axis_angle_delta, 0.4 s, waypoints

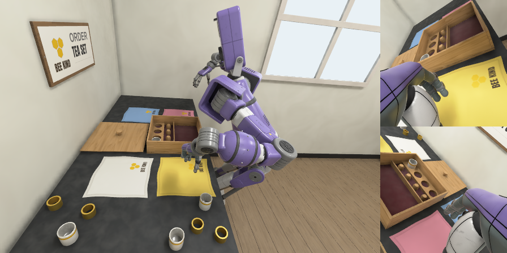R 365 -260 283, 0 0 -100, 53 85 0, 96, tips 15 -12 123, 21 106 124, 4 106 125, -13 107 122. L 102 408 141, 1 0 -100, -81 59 -1, 56, tips 15 -11 125, 24 -82 126, 6 -82 125, -10 -40 66. Base. Camera -116 945 648, 36 -79 -49, -88 -46 10

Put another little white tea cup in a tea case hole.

right position: 0.0 0.0 0.0; thumb: 0.0 0.0 0.0; index: 0.0 0.0 0.0; middle: 0.0 0.0 0.0; ring: 0.0 0.0 0.0
left position: -6.9 3.6 -1.5; rotation: 0.00 0.04 1.00 14.0; gripper: 5.6; thumb: 0.0 0.1 0.0; index: 0.0 0.0 0.0; middle: 0.0 0.0 0.0; ring: 0.0 0.0 0.0
base: 0.0 0.0 0.0
